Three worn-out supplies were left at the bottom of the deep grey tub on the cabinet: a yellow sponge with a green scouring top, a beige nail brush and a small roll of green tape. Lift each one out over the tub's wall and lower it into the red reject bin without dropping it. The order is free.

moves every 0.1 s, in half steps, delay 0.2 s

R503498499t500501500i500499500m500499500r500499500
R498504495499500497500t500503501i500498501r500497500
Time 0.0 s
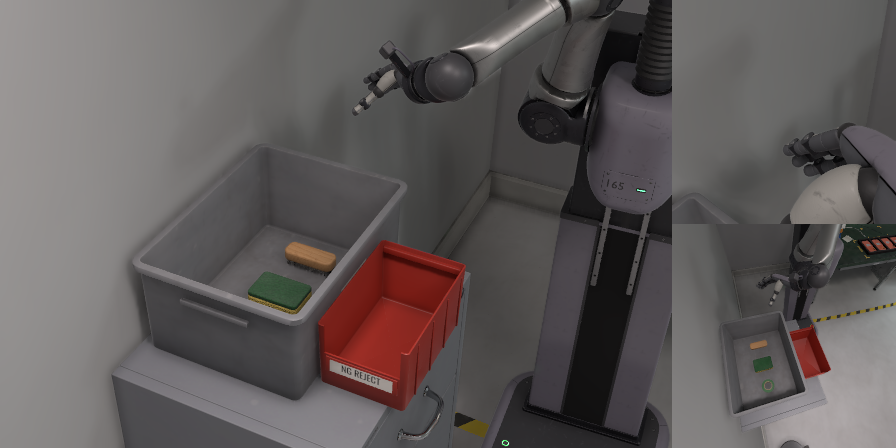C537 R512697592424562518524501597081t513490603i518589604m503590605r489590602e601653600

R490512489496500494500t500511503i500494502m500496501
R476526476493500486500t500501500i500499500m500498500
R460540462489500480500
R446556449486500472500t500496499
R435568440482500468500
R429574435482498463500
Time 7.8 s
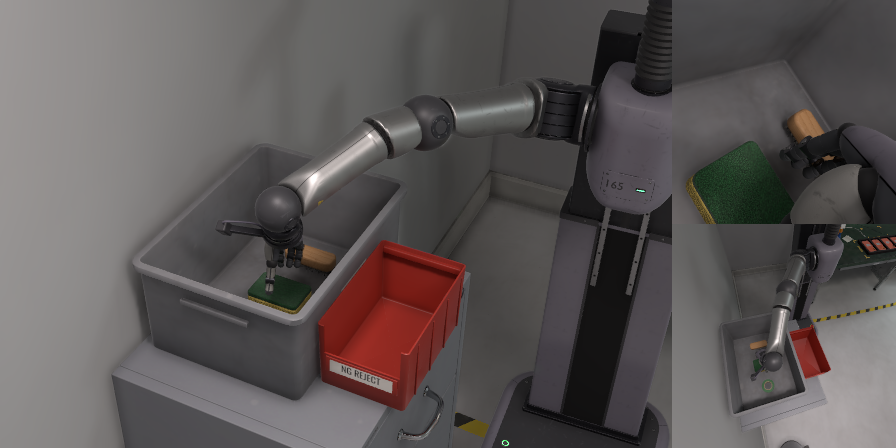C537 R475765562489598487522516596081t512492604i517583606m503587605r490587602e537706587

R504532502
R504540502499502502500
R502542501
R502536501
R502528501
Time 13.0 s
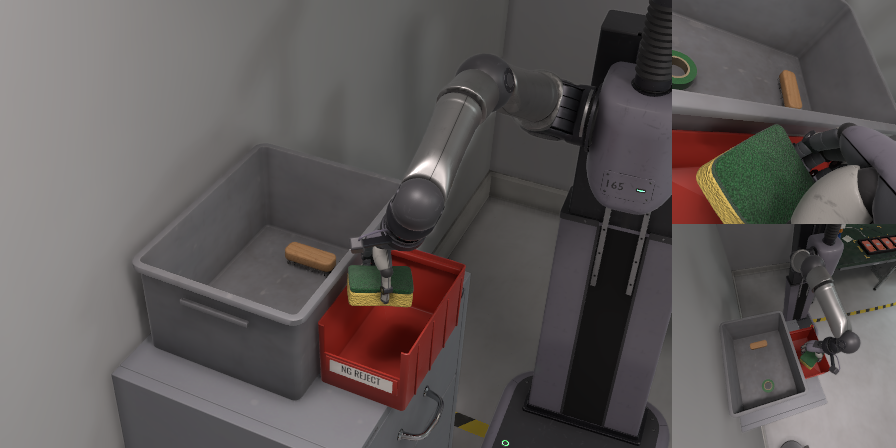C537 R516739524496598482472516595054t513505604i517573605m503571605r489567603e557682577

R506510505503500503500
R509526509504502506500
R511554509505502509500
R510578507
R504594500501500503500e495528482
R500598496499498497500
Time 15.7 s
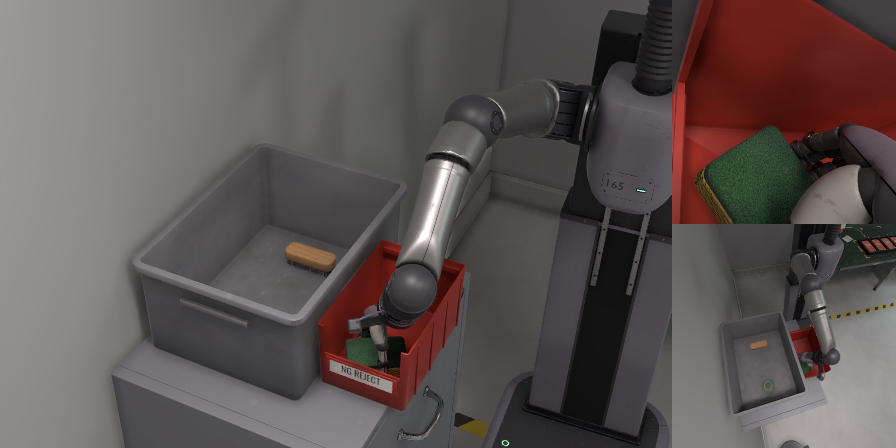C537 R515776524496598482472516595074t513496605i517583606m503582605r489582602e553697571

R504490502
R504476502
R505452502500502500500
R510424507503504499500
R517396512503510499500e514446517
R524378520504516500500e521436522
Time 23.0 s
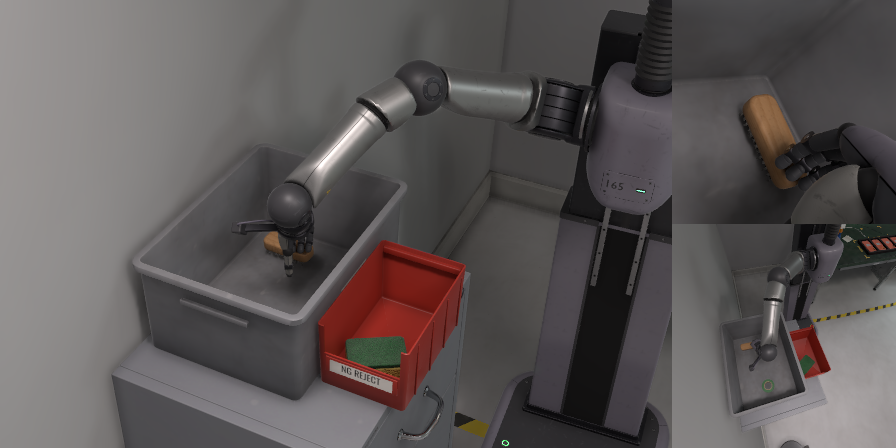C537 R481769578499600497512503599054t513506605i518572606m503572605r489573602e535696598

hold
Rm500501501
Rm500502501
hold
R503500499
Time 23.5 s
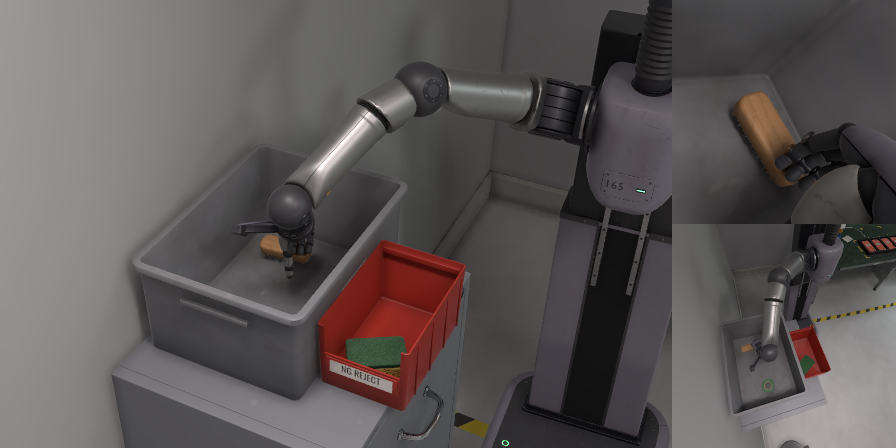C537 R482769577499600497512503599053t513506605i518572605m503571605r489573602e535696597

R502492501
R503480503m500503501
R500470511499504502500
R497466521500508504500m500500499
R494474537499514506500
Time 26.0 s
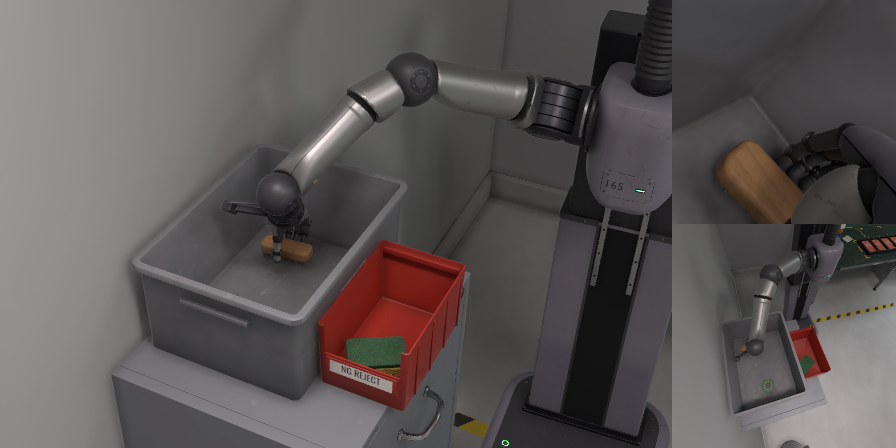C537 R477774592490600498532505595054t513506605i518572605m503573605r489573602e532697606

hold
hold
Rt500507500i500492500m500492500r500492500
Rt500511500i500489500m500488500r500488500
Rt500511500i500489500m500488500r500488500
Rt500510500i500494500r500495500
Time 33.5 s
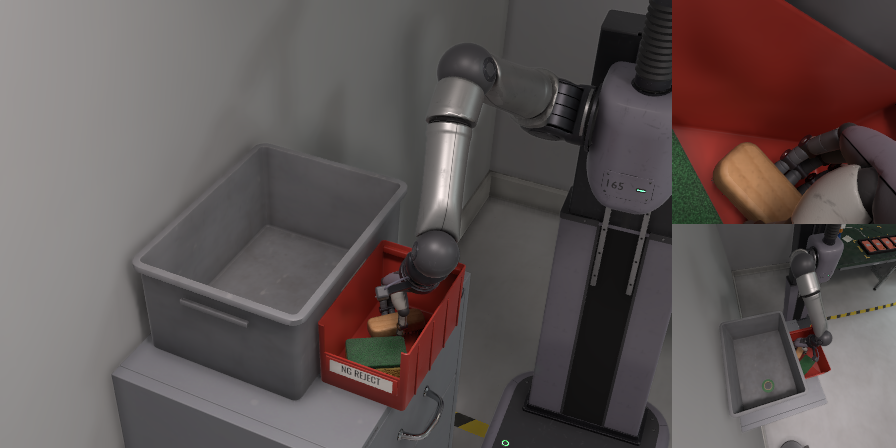C537 R524774542497599484465514592039t513512605i517563605m504564605r489563602e551681584

hold
R502492501
R503478499t500501500
R503456497500498500500
R506428492502496501500e519466517
R508404486501492503500
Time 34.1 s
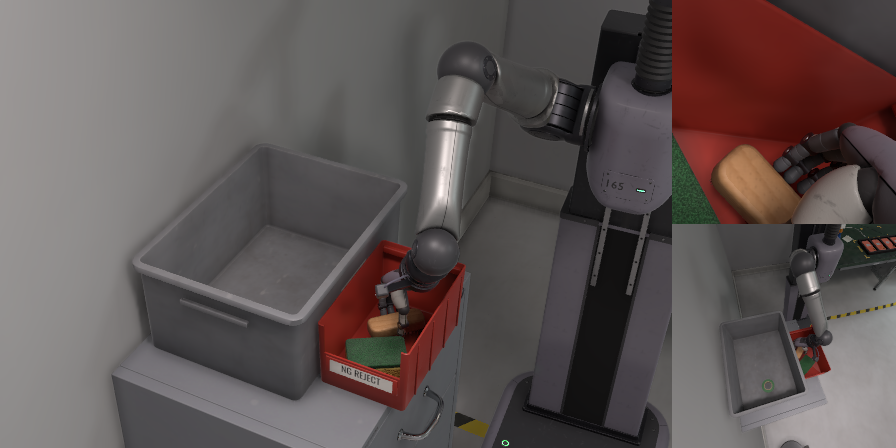C537 R524773542497599484465514592047t513509605i517569606m504569605r489570602e551681584

R510384478503486503500
R506372472502478505500
R500368467502472505500
R486370467501468507500
R471378472503464508500
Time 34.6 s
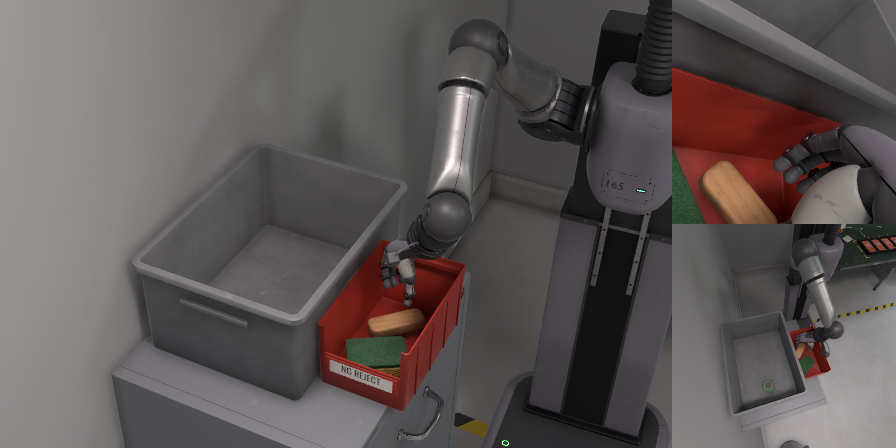C537 R525752538496599485456512589047t513510605i517569606m504569605r489570602e555673588

R453392479503460508500
R431410486501458507500e498490519
R412434495499456506500
R395460505499456506500
R384486513500458504500
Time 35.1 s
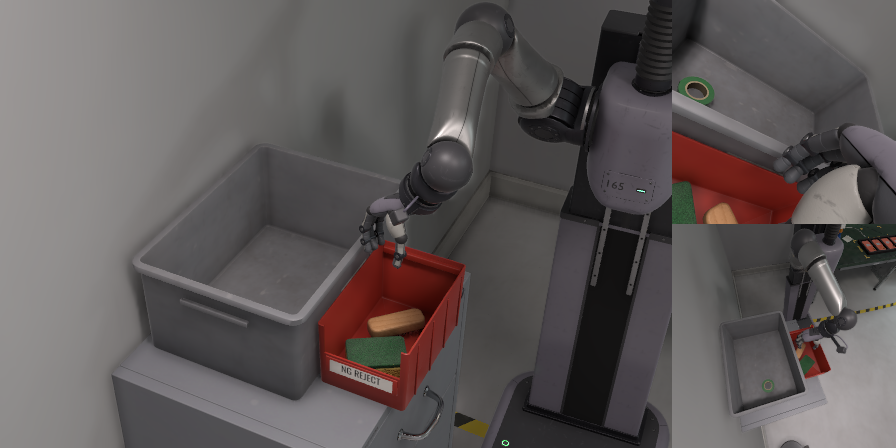C537 R516730533496599485434509574047t513510605i517569606m504569605r489570602e558669592

R380510518500458504500
R382532517499460506500
R387550517499460506500
R394566511499460506500
R401580510501460507500
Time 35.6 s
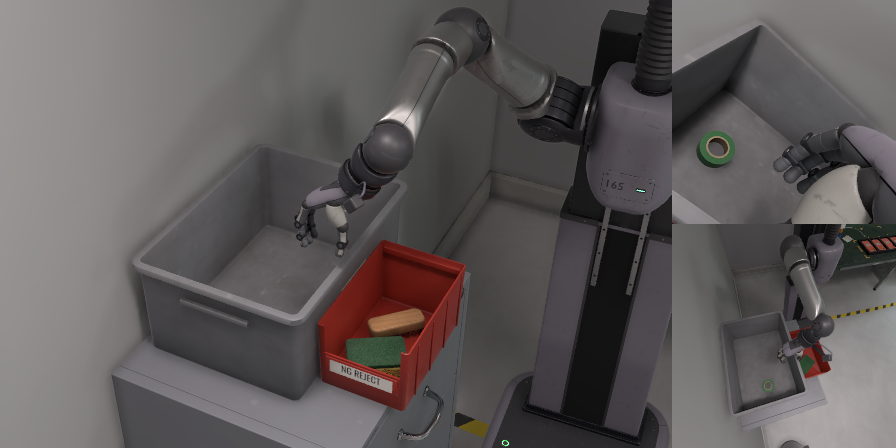C537 R493730536498599484415507552047t513510605i517569606m504569605r489570602e550673597

R409592507501462507500
R417600504499464506500
R427606502499468506500
R438608501499470506500
R451604502499476506500
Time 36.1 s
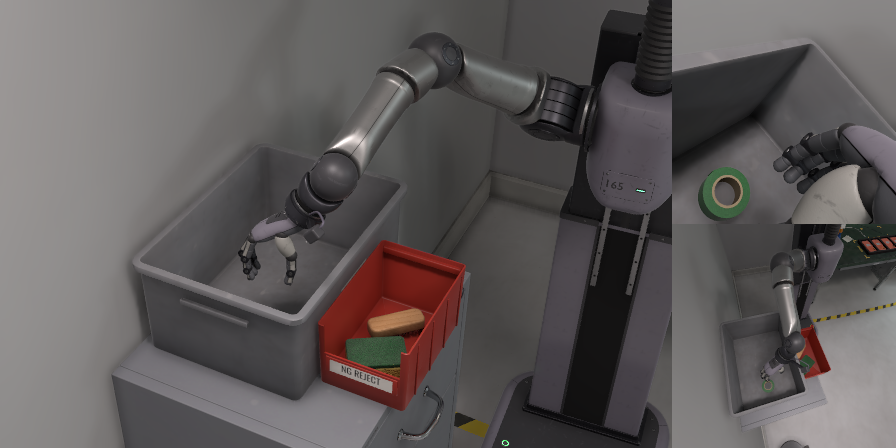C537 R473747537499599484404503527047t513510605i517569606m504569605r489570602e540684599

R466592502498484504500e483554484
R479574502498490504500
R491554500
R497534501
R502518501
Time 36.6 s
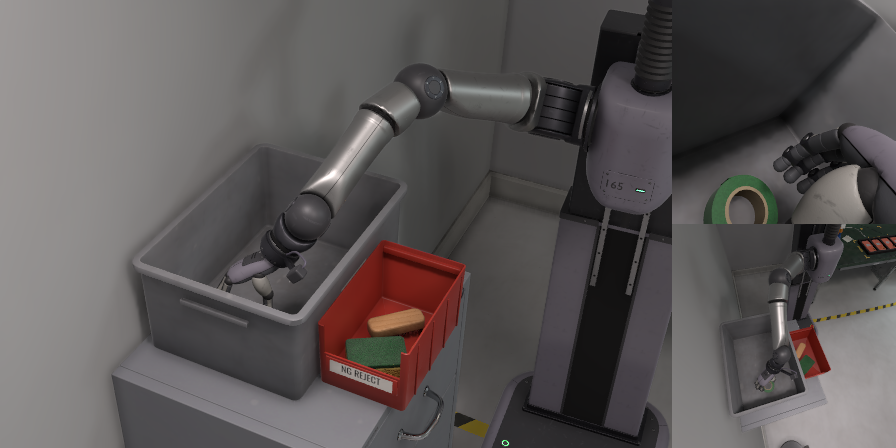C537 R464766537498599483401500514047t513510605i517569606m504569605r489570602e535697596

hold
hold
hold
Rt500496500i500504500m500504500r500504500
Rt500487500i500513500m500512500r500512500
Rt500484500i500514500m500515500r500513499
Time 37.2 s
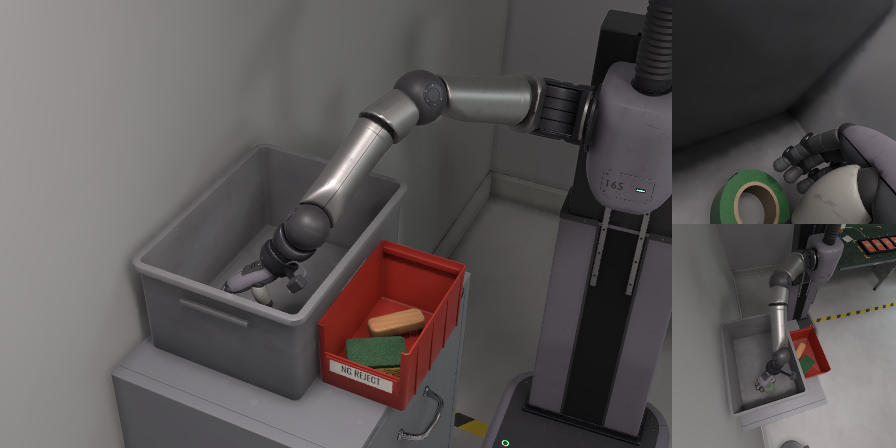C537 R464770537498599483401500513047t513510605i517569606m504569605r489570602e535699595

Rr500511499
R502498501i500505500
Rm500502500
hold
hold
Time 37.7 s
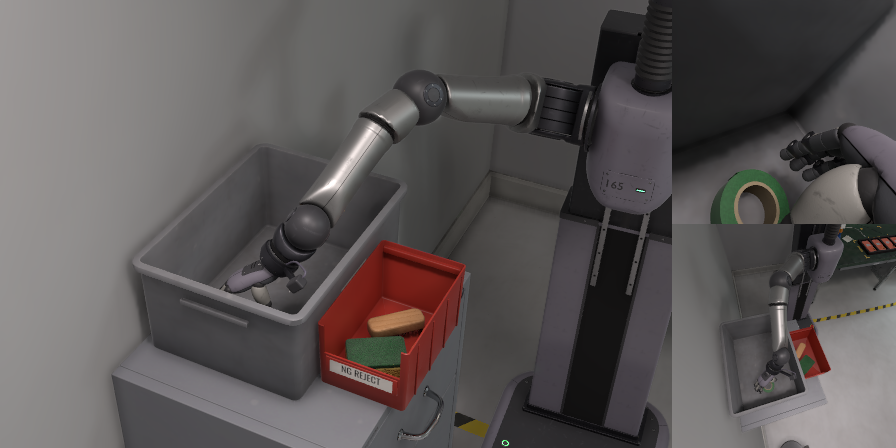C537 R464770537498599483401500513078t513494604i518584606m504584605r489584602e535699595

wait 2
R502500501
R504504500500498500500
R504510500
R504516500
R504520500
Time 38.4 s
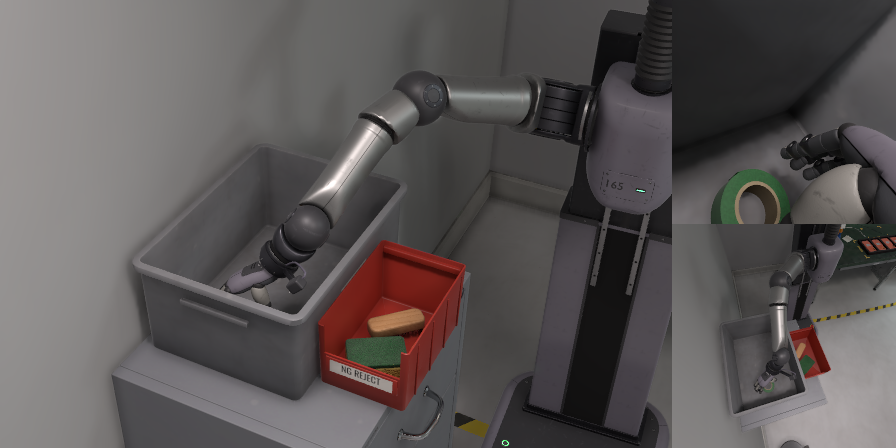C537 R464771537498599483401500513079t513493604i518585606m504585605r489585602e535699595

R504522502
R502524501
R502522501
R503518499
hold
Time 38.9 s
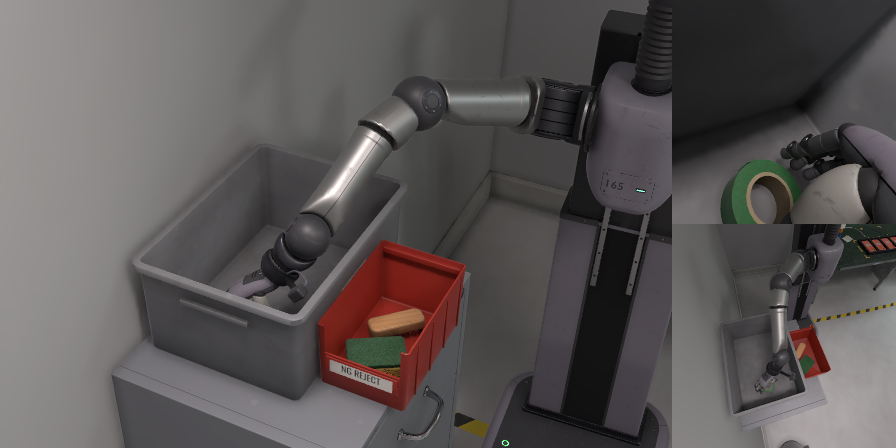C537 R464775537498599483401500512079t513493604i518585606m504585605r489585602e534701594

R502504501
hold
hold
R504498502
hold
hold
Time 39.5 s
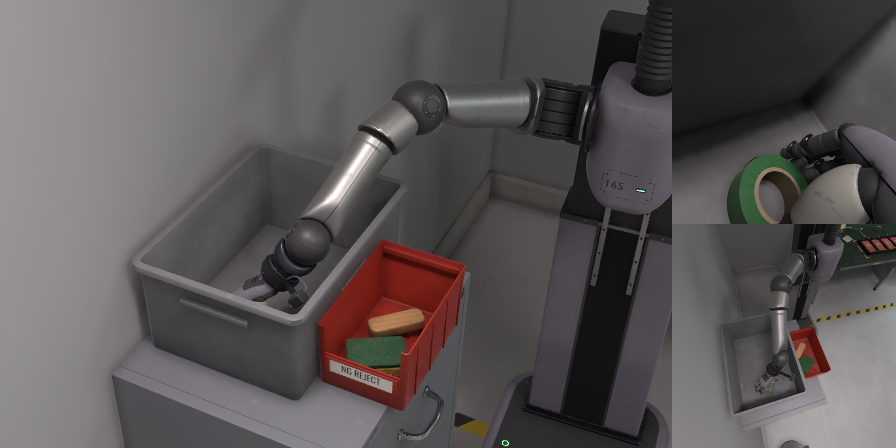C537 R464777537498599483401500512080t513493604i518585606m504585605r489585602e534703593

hold
Rt500508500i500494500m500492500r500490500
Rt500512500i500491500m500488500r500487500
Rt500511500i500491499m500488500r500487500
Rt500509500i500491500m500490500r500494500
Rt500504500i500497500m500495500r500497500
Ri500499500m499500500
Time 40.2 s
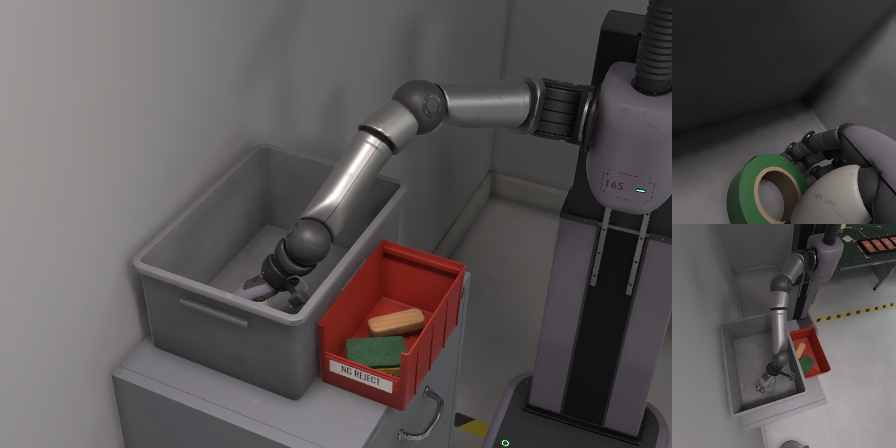C537 R464777537498599483401500512058t513504605i518575605m504575605r489572602e534702593

Rt500511500i500497500m500499500
Rt501518499i500492500m500497500
Rt501518498i500491500m500495499
Ri500490500m500494499r500499500
Rt500517498m500493499r500498500
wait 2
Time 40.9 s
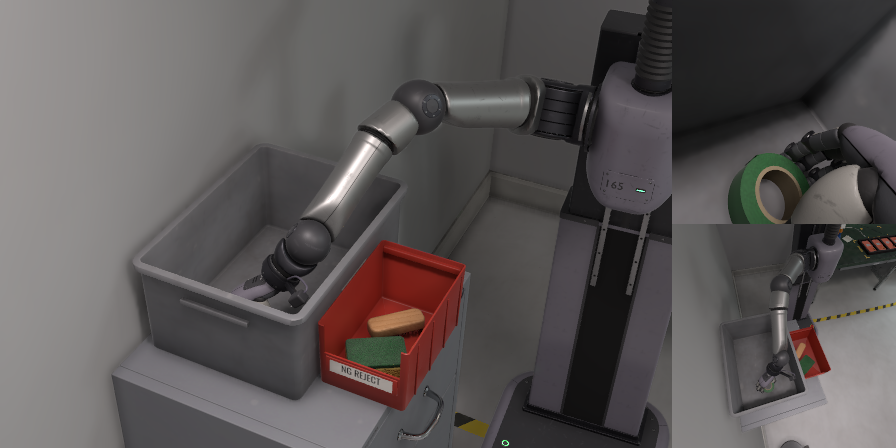C537 R464777537498599483401500512055t513507605i518574606m503574605r489569602e534702593

R502484501
R503468499
R507440499
R513414499498500499500
R523390497
R532376497499502497500
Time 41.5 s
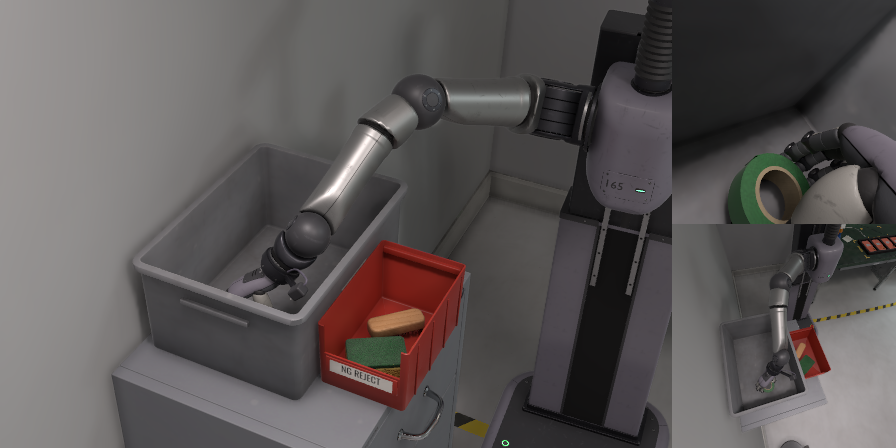C537 R464772537498599483401500512055t513507605i518574606m503574605r489569602e534700594

R543370493
R555370490499502497500e527430523
R566374486499502497500
R574380483501504498500
R587390478501504498500
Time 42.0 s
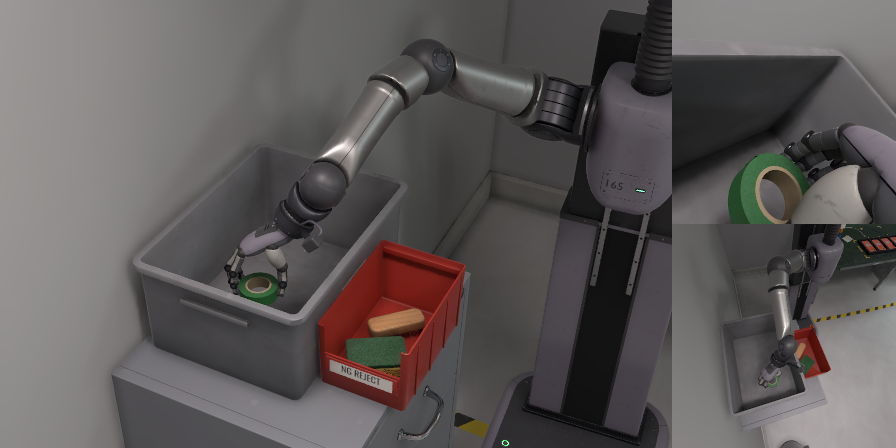C537 R471748535499598482401502513055t513507605i518574606m503574605r489569602e537688601

R597404474500504500500
R610424466500504500500
R620444462502506501500
R628468459i499489499
R629492458502504501500
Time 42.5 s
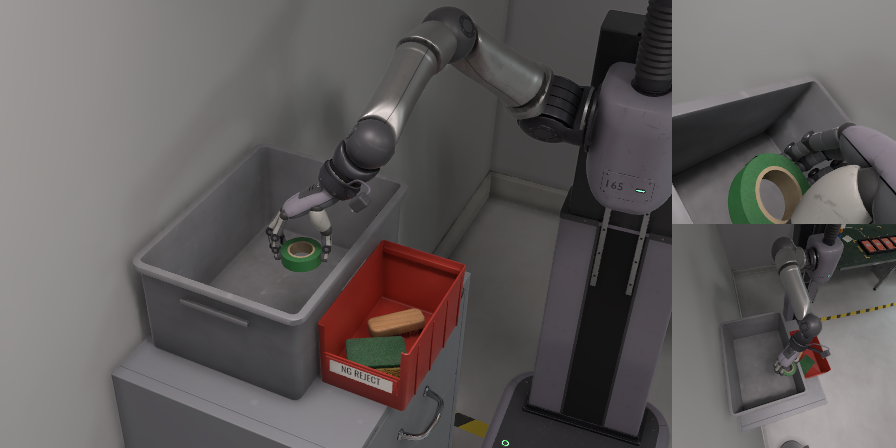C537 R487729531499598482401502516055t513507605i518574606m503574605r489569602e545675603

R618518462501504503500e547470469
R602540469501504503500
R577560480
R553568489
R530562496
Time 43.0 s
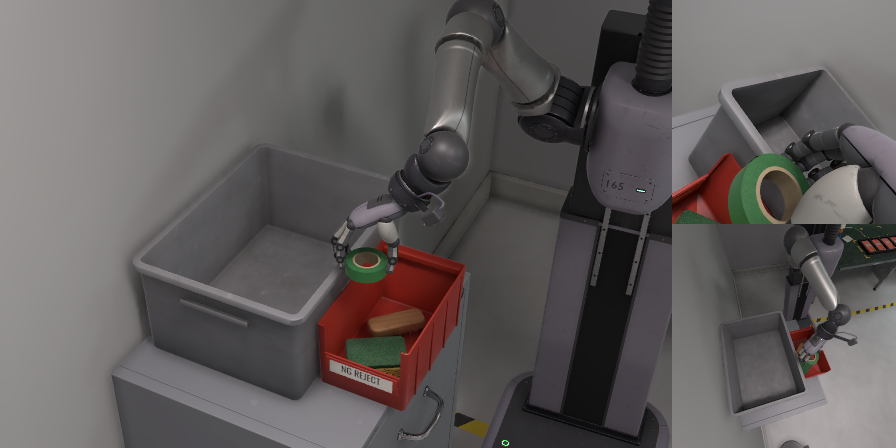C537 R513730523497599483402500519055t513507605i518574605m503574605r489569602e555668598

R516548499
R508528501
R504512500
hold
hold
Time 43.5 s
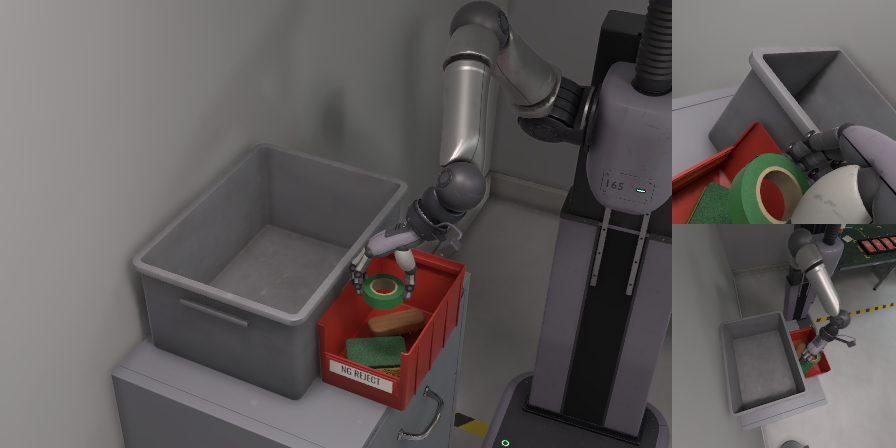C537 R518740522497599483402500520055t513507605i518574605m503574605r489569602e556669594

hold
R504510500
R504524500
R504546500
R504564500501502503500
R504574500
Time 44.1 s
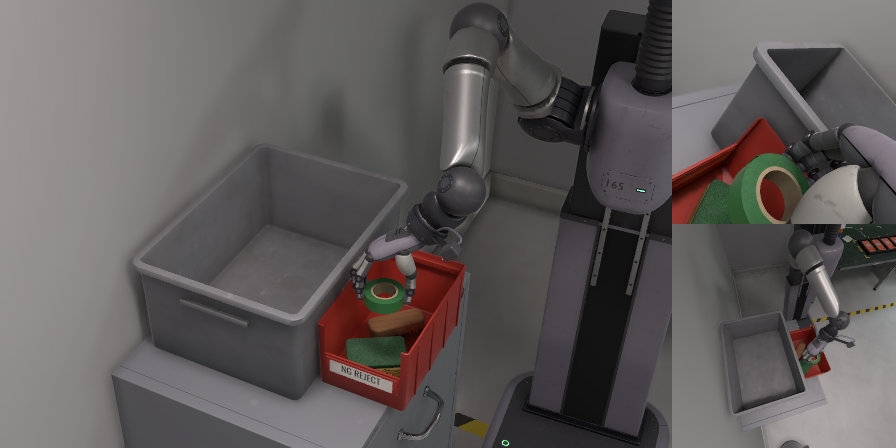C537 R518742522497599483402500520055t513507605i518574605m503574605r489569602e556669594

R503576499
R502572501i499490500m501493499
R502566501
R502558501e498522475
R502550501e500520476
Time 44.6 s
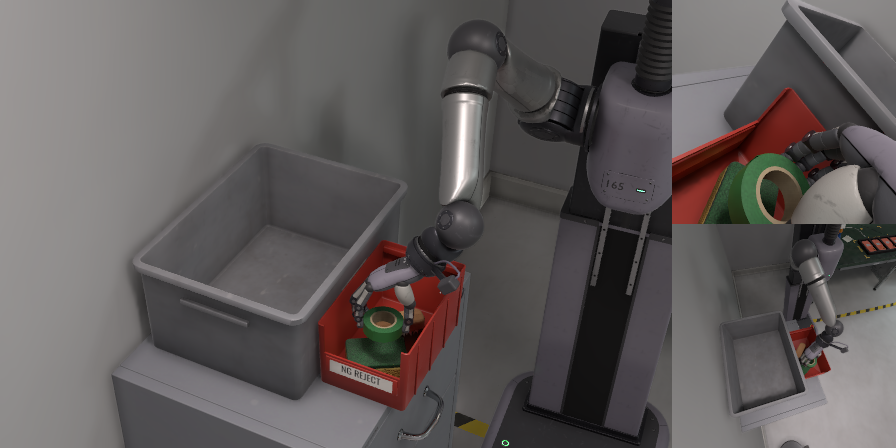C537 R518758522496599484402499521055t513507605i518574605m503574605r489569602e555674588

R502542501498500499500e500516480
R502534501
R502526501
R503518499
R503510499
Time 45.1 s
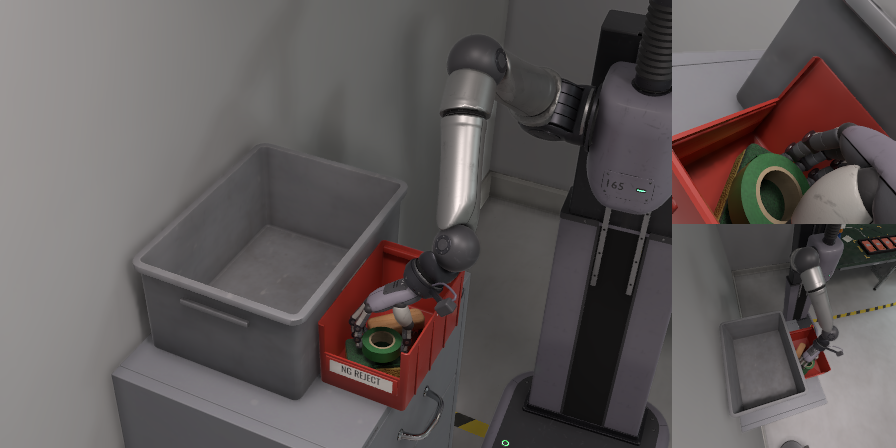C537 R518767522496599483402500521055t513507605i517574605m504574605r489569602e555678583

hold
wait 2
Rt500513499i499492500m501495500
Rt500504500i500497500m500498500
Rt500499500i500501500m500501500r500501500
Rt500498500i500502500m500502500r500503500
